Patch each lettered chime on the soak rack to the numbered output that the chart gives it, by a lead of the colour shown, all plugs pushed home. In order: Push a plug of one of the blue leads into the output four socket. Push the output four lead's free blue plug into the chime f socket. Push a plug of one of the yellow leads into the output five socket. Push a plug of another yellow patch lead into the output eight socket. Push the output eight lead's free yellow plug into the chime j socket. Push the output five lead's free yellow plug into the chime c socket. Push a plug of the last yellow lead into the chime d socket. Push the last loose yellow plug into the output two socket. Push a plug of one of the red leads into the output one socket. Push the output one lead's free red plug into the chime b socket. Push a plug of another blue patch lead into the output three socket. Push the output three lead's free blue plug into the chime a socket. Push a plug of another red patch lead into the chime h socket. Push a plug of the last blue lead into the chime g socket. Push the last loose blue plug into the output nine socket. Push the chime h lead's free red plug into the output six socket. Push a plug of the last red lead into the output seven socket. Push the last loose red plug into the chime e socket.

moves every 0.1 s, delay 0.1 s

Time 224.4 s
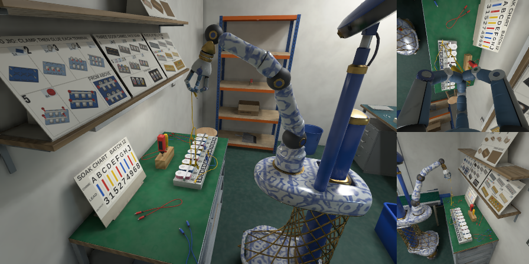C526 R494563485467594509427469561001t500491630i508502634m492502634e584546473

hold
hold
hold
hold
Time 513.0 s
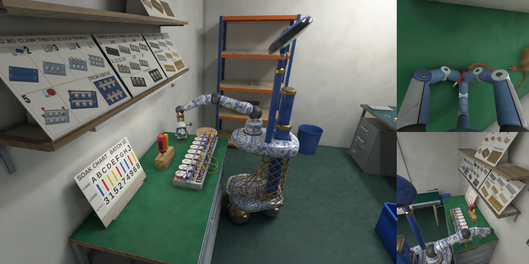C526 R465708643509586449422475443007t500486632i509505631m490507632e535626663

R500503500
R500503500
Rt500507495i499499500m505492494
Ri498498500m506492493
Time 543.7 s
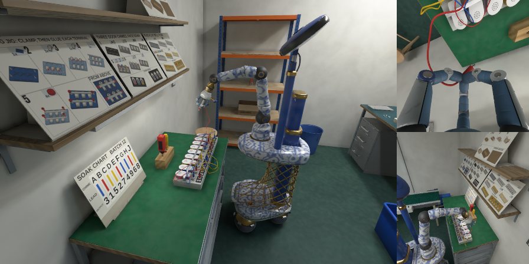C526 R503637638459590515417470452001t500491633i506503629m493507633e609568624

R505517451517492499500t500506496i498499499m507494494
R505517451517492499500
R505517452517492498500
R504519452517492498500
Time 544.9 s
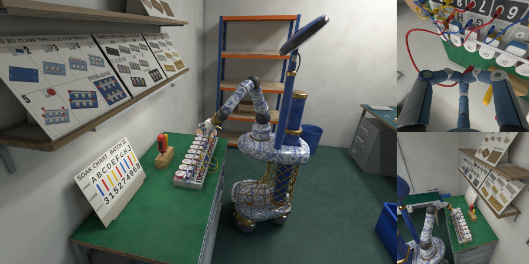C526 R509663581456567560438526426001t500491633i506504629m493507633e587581593

R503538463511496497500
R503541472507497498500
R502540481504498499500m507493494
R501532490t500507496i497498498m508493493
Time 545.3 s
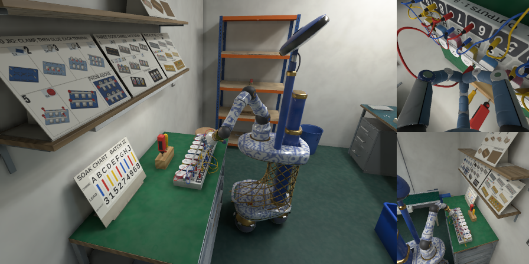C526 R510679569456560566442537428001t500491633i506504629m493507633e579595579

R501523495t500506497m507493494
R501513498i498499499
R500506500
Rt500506496i497498499
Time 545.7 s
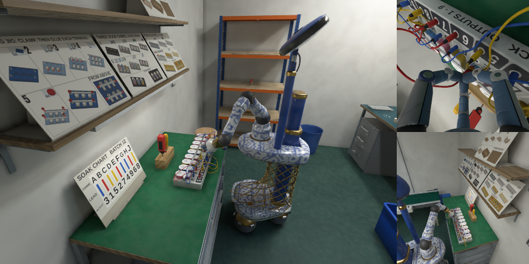C526 R510686567456560566442537427001t500492633i506504630m493507634e578598576

hold
R500500500
hold
hold
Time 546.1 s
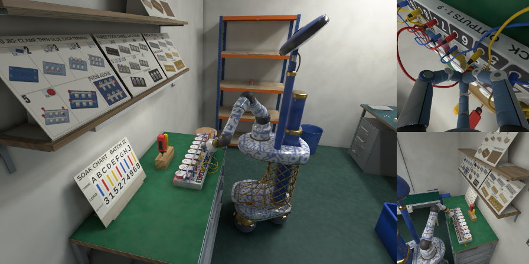C526 R510686567456560566442537427001t500492633i506504630m493507634e578598576

hold
hold
hold
hold
R498503502502500501500
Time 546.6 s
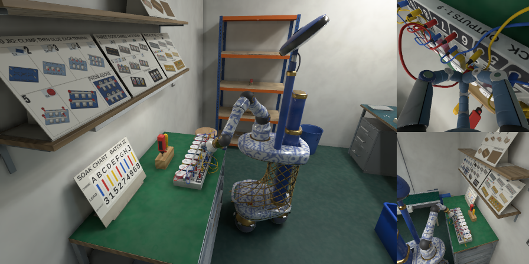C526 R510686567456561566442537427001t500492633i506504630m493507634e578598576

R496507504503500502500
R495508504
R495506503
R496504502
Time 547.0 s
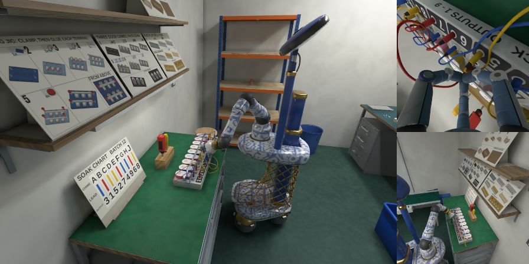C526 R508689569455558568441538428001t500492633i506504630m493507634e576601575

R496504502
R497504502
R497503502
R497503501
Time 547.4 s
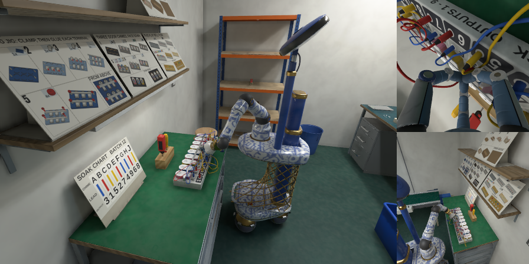C526 R507690569455558568441538428001t500492633i506503630m493507634e576602575

R497503501i496498498m509492493
R499503501499500499500t500508495i496498497m510492492
R501502500498500498500t500508494i495497496m511491491
R502502499496500497500
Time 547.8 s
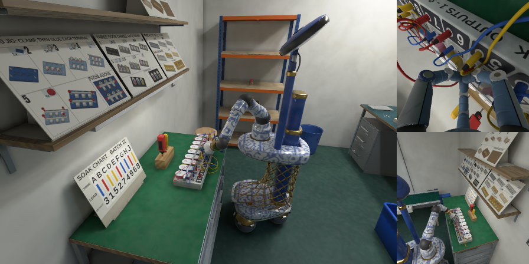C526 R506691570455559567442538428001t500491633i506503630m493507634e575602575

R502502498494500497500
R502502499494500496500
R501502499494500496500
R501502499495500496500
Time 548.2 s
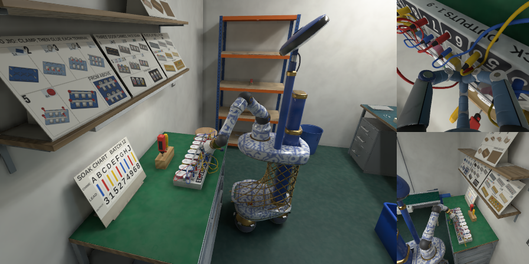C526 R507691569458566562443535425001t500491633i506503630m493506634e575599579

R501502500496500497500
hold
hold
hold
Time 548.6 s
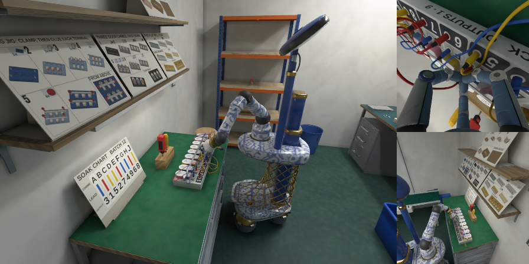C526 R507691569460569560444533424001t500491633i506503630m492506634e574598580

R501503499
R501504498
R501506498
R501507499
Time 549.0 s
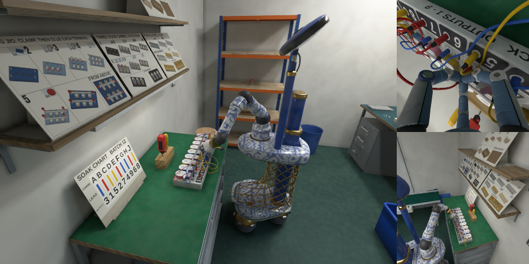C526 R507692569460569560444533424001t500491633i506503630m492506634e574598580

R500507500
R500508500
hold
hold
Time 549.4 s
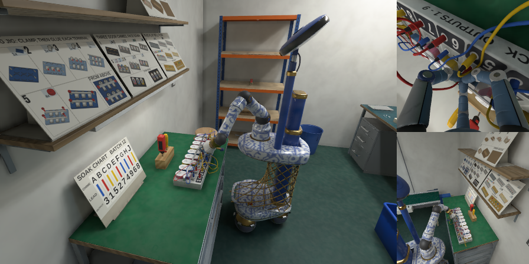C526 R507693569460569560444533424001t500491633i506503630m492506634e574599579

R501502499
R501501499
R501500499
R501499499
hold
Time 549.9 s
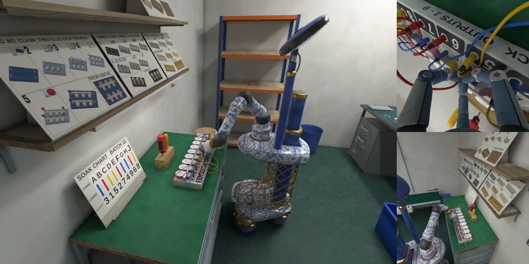C526 R507693569460569560444533424001t500491633i506503630m492506634e574599580

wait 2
Rt500507495i496498497m509493492
Rt500501497i502501500m502497495
Rt500494499i508505502m495501498
Rt500491500i510506503m492503499
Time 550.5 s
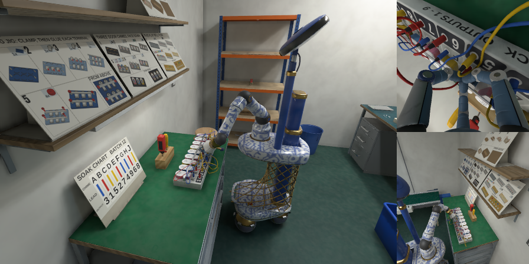C526 R507693569460570560444533424006t500488632i509505630m491506632e574599580

Rt500491501i510506503m492503500
Rt500495500i508505502
Rm498501500
Rt500501499i504502501
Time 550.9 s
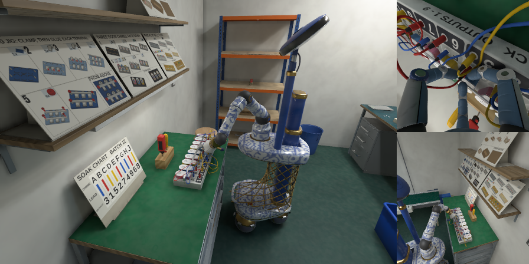C526 R507692568460570560444533424021t500481633i516510632m484509633e574599580

R502495497t500501500
R507487491i503501502
R511474487
R515461486499500499500i498499500
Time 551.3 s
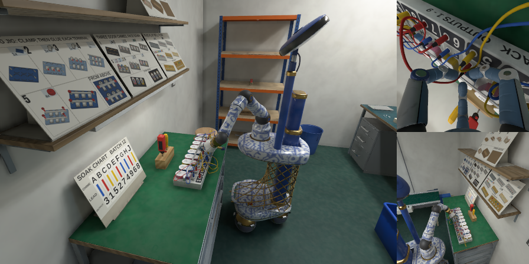C526 R510687565460570560444533424022t500482633i519511634m484509633e577596580

R517451489497500498500i497498499
R517445494496500497500
R519444499495501496500i498499499
R524446501495501496500
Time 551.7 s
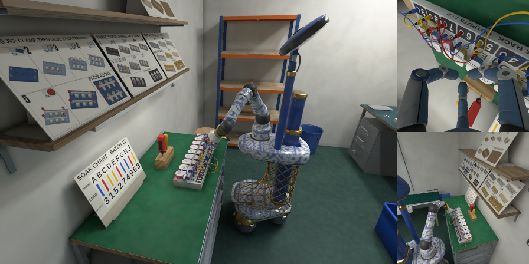C526 R517666562462575555446531422020t500482633i516509633m484509633e585585587

R526449503495501496500
R526453503496500496500
R522462503497500497500
R516472501
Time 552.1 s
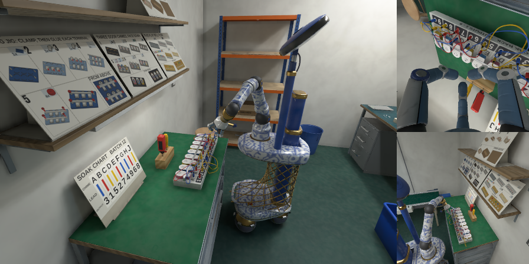C526 R527647563466580550447528420020t500482633i516509633m484509633e595577596

R509482500499501499500
R504491500500501499500
R501496501
hold
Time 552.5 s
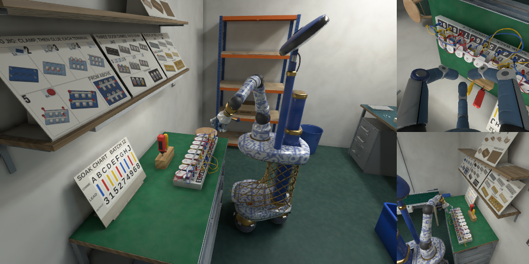C526 R530642563467580550447528420020t500482633i516509633m484509633e596576597

hold
hold
hold
hold
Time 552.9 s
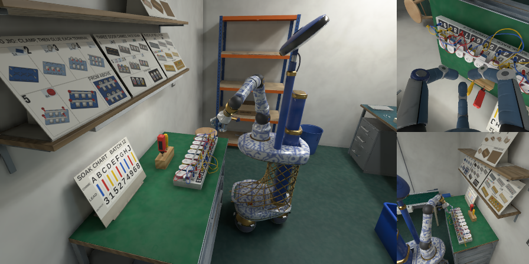C526 R530642563467580550447528420020t500482633i516509633m484509633e596576597

hold
hold
hold
hold
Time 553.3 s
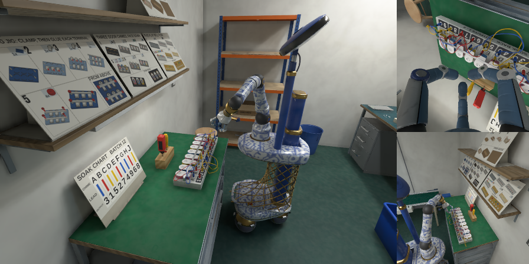C526 R530642563467580550447528420020t500482633i516509633m484509633e596576597

done
